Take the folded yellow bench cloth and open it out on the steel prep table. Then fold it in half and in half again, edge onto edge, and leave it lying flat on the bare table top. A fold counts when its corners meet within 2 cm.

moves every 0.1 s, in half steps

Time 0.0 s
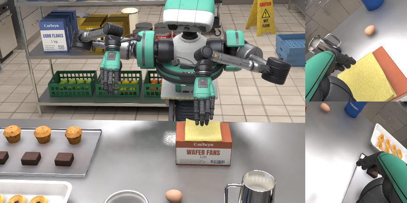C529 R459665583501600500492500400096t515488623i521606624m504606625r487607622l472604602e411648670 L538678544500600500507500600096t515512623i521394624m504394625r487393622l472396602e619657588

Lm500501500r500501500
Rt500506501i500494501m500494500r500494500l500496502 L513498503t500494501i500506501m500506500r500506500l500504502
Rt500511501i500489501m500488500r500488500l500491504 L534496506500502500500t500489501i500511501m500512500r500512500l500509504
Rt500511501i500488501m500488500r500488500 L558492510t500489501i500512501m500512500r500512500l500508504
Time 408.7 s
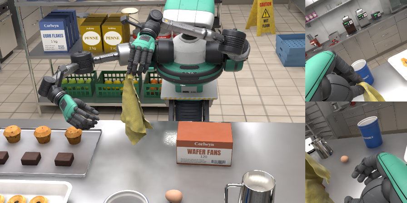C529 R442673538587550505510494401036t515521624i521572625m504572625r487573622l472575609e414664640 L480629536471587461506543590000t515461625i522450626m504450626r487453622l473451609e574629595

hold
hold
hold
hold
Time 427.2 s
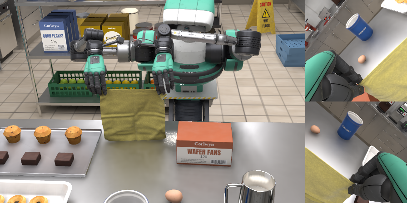C529 R448659559508598484506483402000t515542626i522553626m504549626r487547621l472549609e411656657 L504658556509598481518517597000t515460625i522449626m504450626r487453622l473451609e589629592

R496548435 L496546433502500500500
R496548435502500500500e505498462 L496546433
R497548439e507498463 L495546437500500500500
R495548439 L495546439500500500500
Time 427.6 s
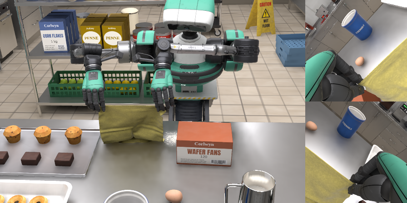C529 R448670544508599486506485401000t515542626i522553626m504549626r487547621l472549609e412656649 L503670540510598483518515597000t515460625i522449626m504450626r487453622l473451609e587635589

R495552439500500498500 L495548439
R495552437501500498500 L497550437500500502500
R497552439 L497550437e480526493
R498552441500500500500 L497550437500500500500e479522497
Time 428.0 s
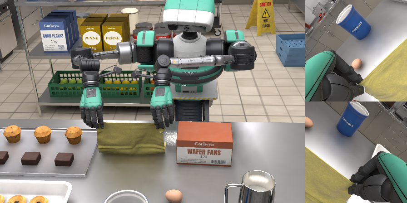C529 R447680531509599487506486401000t515542626i522553626m504549626r487547621l472549609e415658640 L502680527510598484518514597000t515460625i522449626m504450626r487453622l473451609e583642587

R496554443 L496550441e474528496
R496554443 L494550442e477536497
R496556443 L494552442496500501500e474550496
R497556445498500500500 L496554441e473554498
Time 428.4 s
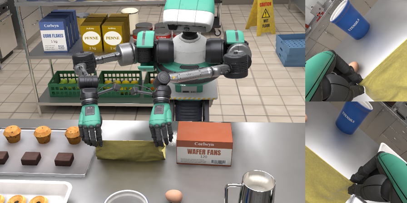C529 R446692519508599487506486401000t515542626i522553626m504549626r487547621l472549609e418661631 L501691515510598484518514597000t515460625i522449626m504450626r487453622l473451609e578649587

R497554445496500499500 L496554443e468544504
R497554445 L496552443496500501500e461536508
R497556447496500499500 L496552443494500501500e458534512
R498552449494500499500 L495552446492500502500
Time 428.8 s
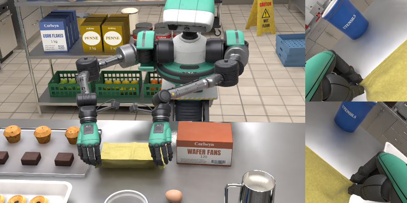C529 R445702509509598485507484401000t515542626i522553626m504549626r487547621l472549609e424664623 L501701505510598483518515597000t515460625i522449626m504450626r487453622l473451609e569658588

R498544457 L497544455492500502500
R499530469494500501500 L498530467
R501514485 L500514484496500501500
R500504498
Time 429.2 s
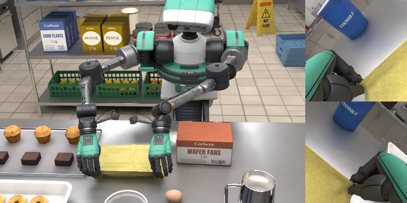C529 R445709502509598482507481402000t515542626i522553626m504549626r487547621l472549609e428667618 L500709497509597479517519597000t515460625i522449626m504450626r487453622l473451609e561663591

L500498500
hold
hold
hold
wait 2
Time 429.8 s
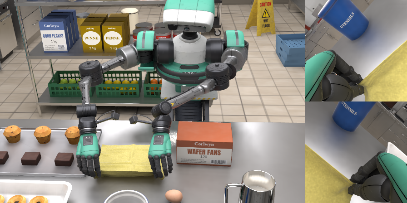C529 R445709502509598482507481402000t515542626i522553626m504549626r487547621l472549609e428667618 L500709497509597479517519597000t515460625i522449626m504450626r487453622l473451609e561663591

R500486508496500499500 L500486508496502501500
R499472515492502500500 L498474519493502504500
R500456525490502500500e473482533 L501460531491500504500e565488478
R502448534486502501500e467480543 L502454541487500505500
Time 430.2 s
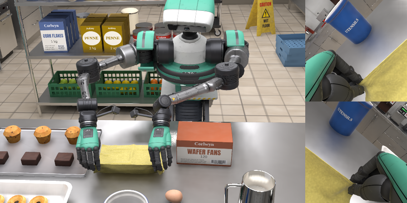C529 R445702505508597475506475403000t515542626i522553626m504549626r487547621l472549609e424666622 L500702502507596473518525595000t515460625i522449626m504450626r487453622l473451609e570661588

R500448543482500500500 L503452547483502506500
R502456549479500499500 L503456553481502505500
R503462555477500497500 L504464559479500505500
R504470559477500497500 L505470561477500506500m500503498
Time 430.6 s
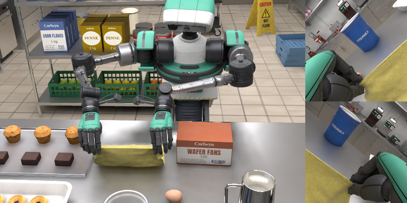C529 R445693516508591460505459409000t515542626i522552626m504549626r487547621l472549609e416664636 L500693512502591458517541590000t515460625i522449626m504450625r487453622l473451609e583657585

R503480563475500498500 L508480564476500504500e538486497
R504490565473500498500 L506490566476500504500e529488499
R504504567474500496500 L506504566474500504500e520500499
R505514563474498496500 L506518565476500504500e514508499
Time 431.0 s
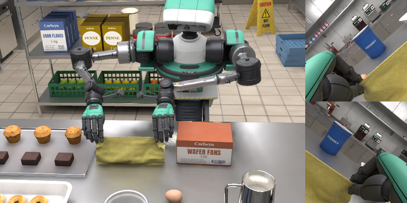C529 R446691529509582443504442418000t515542626i522552626m504549626r487547621l472549609e411664653 L501692526499581441515558580000t515460625i522449626m504450625r487453622l473451609e590655584

R505524554479498497500 L506526556480500503500
R503528547481500498500 L505526546482500502500
R502530543483500498500 L504530542482498502500
R505536544483500498500 L505538544484498504500
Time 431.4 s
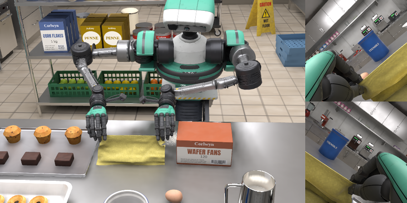C529 R447697539509573432504432427000t515542626i522552626m504549626r487547621l472549609e410663665 L502697536498572430513569571000t515460625i522449626m504450625r487453622l473451609e590659584

R504540542485500498500 L504542542486500503500e490520500
R504532534487498499500 L502536534488500501500
R503522522491498498500 L501526522492500500500
R502512510 L500512510
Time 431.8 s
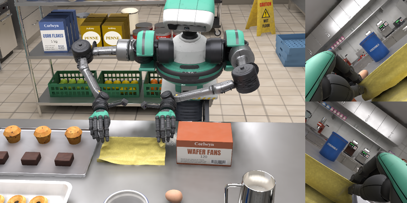C529 R447704545510567427503426433000t515542626i522552626m504549626r487547621l472549609e410662669 L503704542497566425512575565000t515460625i522449626m504450625r487453622l473451609e588663584

hold
R500498500
hold
hold
R498506519499500502500 L498506517
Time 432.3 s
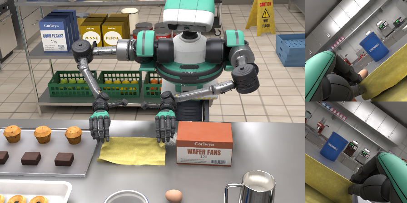C529 R447704545510567427504426433000t515542626i522552626m504549626r487547621l472549609e410662669 L503704542497566425512575566000t515460625i522449626m504450625r487453622l473451609e588663584

R496512536 L497512532
R499518537498498500500 L498518533500498500500
R500522527 L500522527
R501526514 L502526516e490508500
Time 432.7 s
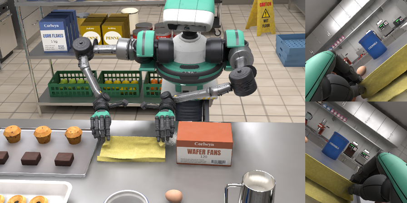C529 R447708552510566426505425434000t515542626i522552626m504549626r487547621l472549609e410660674 L502709549497566425512574566000t515460625i522449626m504450625r487453622l473451609e586666585

R502524508 L500522508
R500514502 L500512502
hold
hold
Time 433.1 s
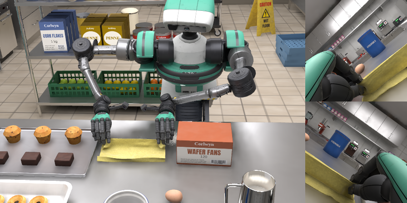C529 R447711553510566426505425434000t515542626i522552626m504549626r487547621l472549609e410661673 L502711549497566425512574566000t515460625i522449626m504450625r487453622l473451609e584667585

R500498502
hold
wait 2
L501500498
hold
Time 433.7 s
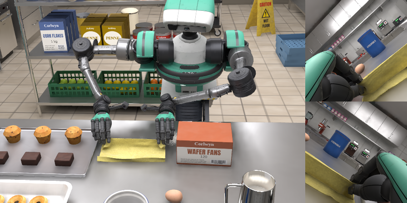C529 R447711553510567426505425434000t515542626i522552626m504549626r487547621l472549609e410661674 L502711549497566425512574566000t515460625i522449626m504450625r487453622l473451609e585667585

hold
hold
R500488490 L499486494
R498474476502502500500 L499470486502502500500
R496456460506502501500 L496454468506502499500
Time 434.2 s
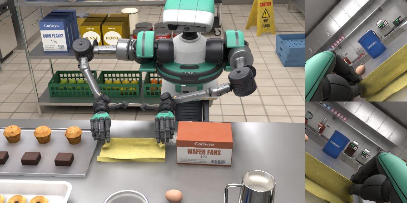C529 R447708550510567426504426433000t515542626i522552626m504549626r487547621l472549609e410661673 L502708548497567426512574566000t515460625i522449626m504450625r487453622l473451609e586666584

R496446450513502501500 L497446453512500499500
R495448448515500502500 L497448447514500499500e514466499
R496458451515500502500 L496458450514500499500
R494464452515500501500 L494462452514500497500
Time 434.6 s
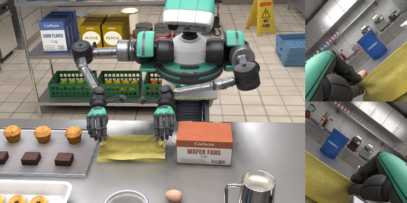C529 R446698540509574433505433426000t515542626i522552626m504549626r487547621l472549609e410662667 L501698537498574432513567573000t515460625i522449626m504450625r487453622l473451609e589660584

R495468446515500501500 L495466446514500497500
R495470439513500501500 L495470439512500499500e500484502
R499482453511500501500 L499482453508500500500
R501494477504500501500 L499494478
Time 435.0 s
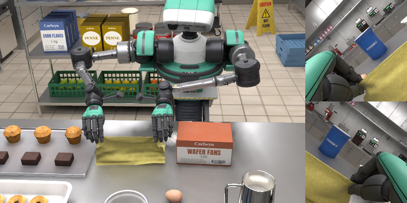C529 R445692528509580440505440420000t515542626i522552626m504549626r487547621l472549609e411665656 L500692526499579439514560579000t515460625i522449626m504450625r487453622l473451609e589657584

R499512511494502501500 L500510510494502501500
R499522537485502499500 L503522536486502501500
R503530547483500498500 L505532546484500504500
R504534542485498498500 L504536540484500504500e494516499
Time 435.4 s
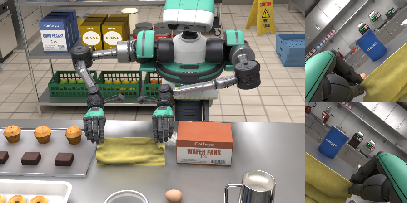C529 R445696534509575434504434425000t515542626i522552626m504549626r487547621l472549609e410665661 L501696531498575434514566574000t515460625i522449626m504450625r487453622l473451609e589660584

R505536536485500498500 L504536534484500504500
R504538534485500498500 L504536534486500501500
R505534538487498499500 L503538538490498500500
R504534542492498500500 L502536543494498501500
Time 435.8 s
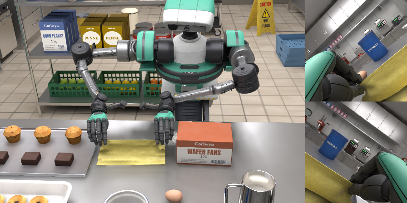C529 R446704541509568427504427432000t515542626i522552626m504549626r487547621l472549609e410663666 L502704538497568426512573567000t515460625i522449626m504450625r487453622l473451609e587664584

R505530538 L503532538496500501500
R503524528 L503526528e492510502
R502520516 L502520516
R500514508 L500514508502500500500
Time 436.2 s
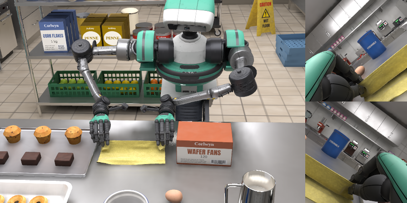C529 R447710547509567426504426433000t515542626i522552626m504549626r487547621l472549609e410661669 L502710545497566425512575565000t515460625i522449626m504450625r487453622l473451609e586667585

R500508502
L500502502
R500500500
hold
hold
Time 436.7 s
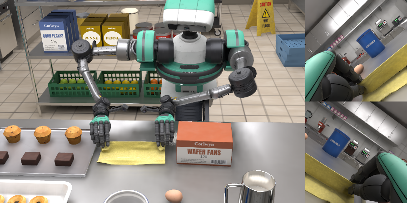C529 R447711548510567426504426433000t515542626i522552626m504549626r487547621l472549609e410662669 L502711545497567426512574566000t515460625i522449626m504450625r487453622l473451609e586668585

Rt500511496i498494498m500499498r500504501l499504500 Lt501489496i498504498m500500499r500496500l499496500
R500498500t500498498i499504499m500508499r500511501l499510501 L500498500t501501498i499492501m500492500r500490500l499492501
Rt500489499i499511500m500516501r500514500l500515500 Lt501509499i499489500m500487500r500485500l499485501
Rt500487499i499510498m501515500r501510500l500513500 Lt501510500i500486500m500487501r501489500l500485500
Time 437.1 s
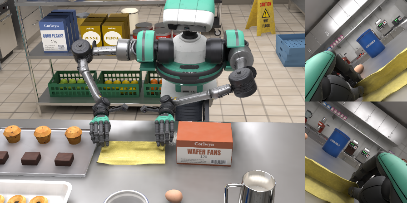C529 R447711548509567426504426433001t515540625i521556626m503556626r487556622l472557610e410662669 L502711545497567426512574566002t515462624i521446627m504444625r487445622l472443610e586668585

Rt500488499i500510499r500509500l501507499 Lt501510500i500488499r500491500
Rt500494500i500504500m500503499l500505500 Lt500504500i500494499l501495499
Rt500498500
R500498502l500502500
R500496502t500501500 L500498502
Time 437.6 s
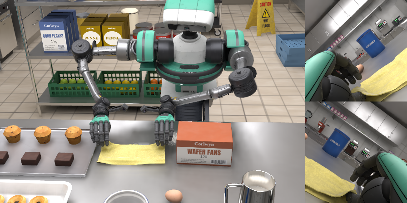C529 R447711548509567426504426433021t515529624i521565626m504565625r487565622l472567609e410662669 L502711545497567426512574566020t515471624i521436625m504435626r487436622l473433609e586667585

R501496504 L501496504
R501496512 L503496512
R499498521 L505498519
R495498530 L505498528
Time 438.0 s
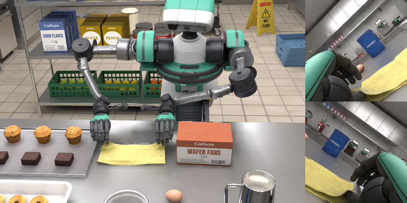C529 R447710550509567426504426433021t515529624i521564626m504565625r487565622l472566609e410660671 L502710548497567426512574566020t515471624i521436625m504435626r487436622l473433609e586668585

R494498534 L506498533
R493496537 L507494537e496496499
R495490538 L507490537e496492499
R497470532 L506472532e500486498
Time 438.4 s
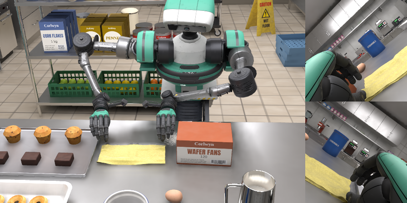C529 R445709558509567426504426433021t515529624i521564626m504565625r487565622l472566609e411655677 L504709555497567426512574566020t515471624i521436625m504435626r487436622l473433609e585667584

R499450521 L503450522e504478499
R501438512 L503438512e508472498
R499436504 L501434504e508468500
R500458500e507492519 L500458500
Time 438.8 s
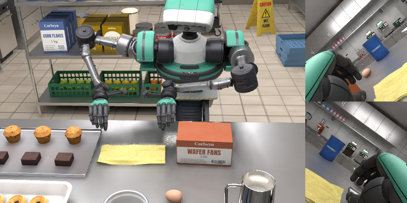C529 R445698561509567426504426433021t515529624i521564626m504565625r487565622l472566609e414648684 L504698558497567426512574566020t515471624i521436625m504435626r487436622l473433609e587662584

R500482500 L500482498
hold
hold
R501498494508502500500t500498500i500502500m500502500r500502500l500502500 L509488502506504499500
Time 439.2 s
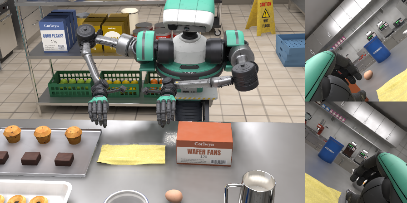C529 R445695561509567426504426433021t515529624i521564626m504565625r487565622l472567609e414648685 L504695558497567426512574566020t515471624i521436625m504435626r487436622l473433609e587661584

R501496489518504500500t500495500i500505500m500505500r500505500l500505500 L520474505514510499500
R503494487527506502500 L532460506522516499500
R502494483532508505500 L539454509527518500500
R502494483536508504500e522408447 L543450508531520499500e594470512
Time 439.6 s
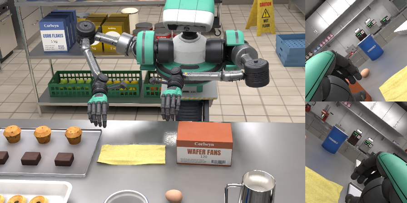C529 R445695558506579439502439421030t515525624i521569626m504569625r487569622l472571609e415640680 L510688560491577437520563575020t515471624i521436625m504435626r487436622l473433609e601657584

R502494481538508503500 L545450507530522497500
R503492481538508503500 L549452506530522497500
R507492480538508503500 L552458504528522497500
R508494484529506501500 L546468501521520495500
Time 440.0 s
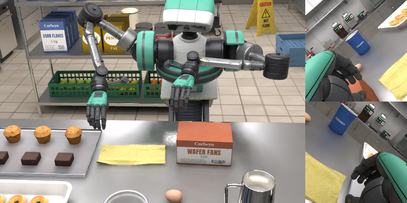C529 R446694555501593463499463407030t515525624i521569626m504570625r487570622l472571609e427614665 L520679562484589457534545582020t515471624i521436625m504435626r487436622l473433609e621653590

R507496488521504501500 L535480500513516495500
R500498492517504502500e551460463 L527486502509514496500
R498498492515502502500e534476471 L525488500509514494500
R504498493513498501500e521486478 L527488500509512494500
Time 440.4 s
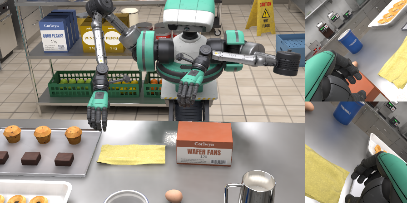C529 R448694553499597477497477403030t515525624i521569626m504570625r487570622l472571609e439604656 L527676562484593467545537581020t515471624i521436625m504435626r487436622l473433609e631652595

R506498492510492500500e511494485 L530488497509512494500
R506500492506488501500e488510495 L533490498507512496500
R506500492504486501500e462530505 L531492499507512496500
R507500494504484501500 L531490499509514494500
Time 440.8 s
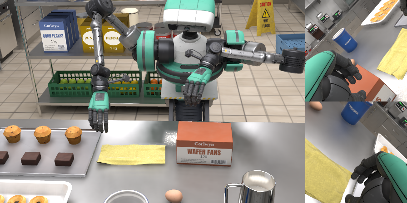C529 R449694551500598482505482402030t515525624i521569626m504570625r487570622l472571609e437606654 L533674562485595474554530579020t515471624i521436625m504435626r487436622l473433609e638652600

R512500491507478502500 L540486496512518491500
R518502487509470504500 L558484494516524490500
R521504487511464503500 L562482493514524490500e538496538
R521502485513462503500 L552486493513520493500
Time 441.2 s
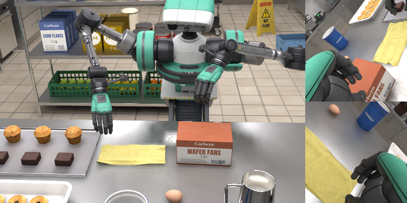C529 R453694549502599489525489404030t515525624i521569626m504570625r487570622l472571609e422623655 L544671562488598486567519572020t515471624i521436625m504435626r487436622l473433609e646652607

R519502485511462503500 L530490497507512494500
R519502485511462503500 L512496499503506497500
R521504485509464504500
R521504487507464502500
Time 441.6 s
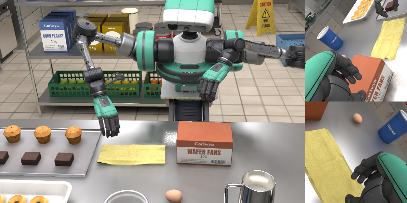C529 R457695546501600498550498414030t515525624i521569626m504570625r487570622l472571609e419631646 L548670562490599490572514568020t515471624i521436625m504435626r487436622l473433609e648652609

R522506488504462501500
R520508491502462500500
R521508493500462500500
R521508493500462500500
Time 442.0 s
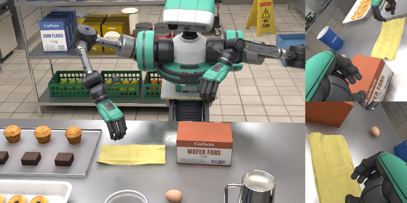C529 R462697544500600500572500431030t515525624i521569626m504570625r487570622l472571609e421635639 L548670562490599490572514568020t515471624i521436625m504435626r487436622l473433609e648652609

R520510491500462500500
R520510491500462500500
R521510493500462500500
R521510493500462498500
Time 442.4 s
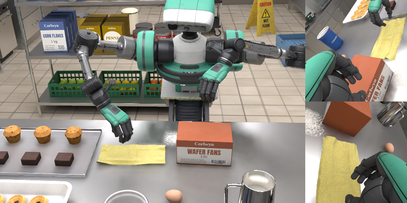C529 R467699542500600500589500454030t515525624i521569626m504570625r487570622l472571609e423638631 L548670562490599490572514568020t515471624i521436625m504435626r487436622l473433609e648652609

R521510493500462498500
R521508493500462500500
R521510493500462500500
R519516493500464500500
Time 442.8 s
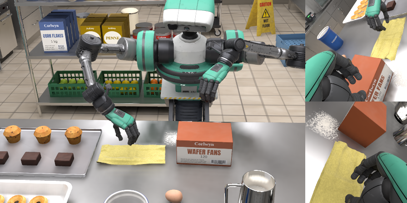C529 R471701541501600500598499481030t515525624i521569626m504570625r487570622l472571609e428640622 L548670562490599490572514568020t515471624i521436625m504435626r487436622l473433609e648652609

R513528495500476500500
R506542499500490500500
R502538500
R500518502
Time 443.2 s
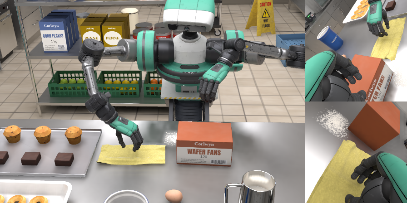C529 R473709540501600500600499492030t515525624i521569626m504570625r487570622l472571609e431644618 L548670562490599490572514568020t515471624i521436625m504435626r487436622l473433609e648652609

hold
hold
hold
R502512500499498502500
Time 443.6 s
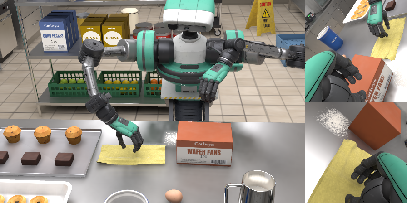C529 R473709540501600500600499492030t515525624i521569626m504570625r487570622l472571609e430644618 L548670562490599490572514568020t515471624i521436625m504435626r487436622l473433609e648652609

R508532500499494502500
R509540502500492502500
R504534501
R500524500
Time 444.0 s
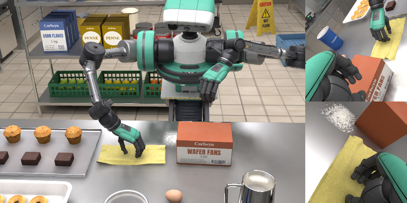C529 R475716540500600500600500496029t515525624i521568625m504569625r487570622l472571609e432646616 L548670562490599490572514568020t515471624i521436625m504435626r487436622l473433609e648652609

R498522500
R498520500i500501500
R496514501
Ri500502501
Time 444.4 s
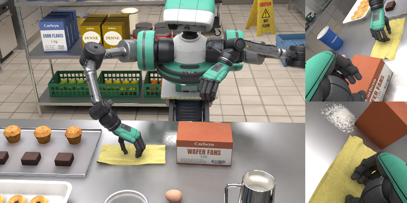C529 R475716540500600499600500496029t515524624i521568625m504569625r487570622l472571609e432647616 L549670562490599490572514568020t515471624i521436625m504435626r487436622l473433609e648652609

R496512501i500502501m501501501
Ri500503501
Rm501502501
R498512500m500502501
hold
Ri500502501m500501501r500499500l500499500
Rt500505500i500496500m500496500r500494500l500495500
R498514500
